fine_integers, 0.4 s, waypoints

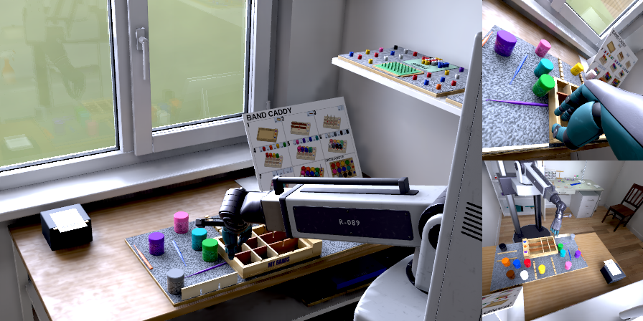R 628 17 91, 0 -4 -100, 72 -70 3, 13, tips 15 34 122, 24 61 123, 6 62 123, -8 31 78, -18 32 70. Base. Camera -386 1012 1000, 64 -65 -41, -70 -71 3
62782,1743,9100,28582,12040,-268,1258,1511,3393,12185,2395,6133,12264,600,6170,12313,-848,3130,7839,-1819,3239,7028,0,0,0

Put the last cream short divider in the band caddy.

61891,9566,8126,25308,18484,-28,1257,1485,3331,12246,2396,6111,12286,598,6164,12315,-853,3138,7748,-1784,3278,7071,3,14,1
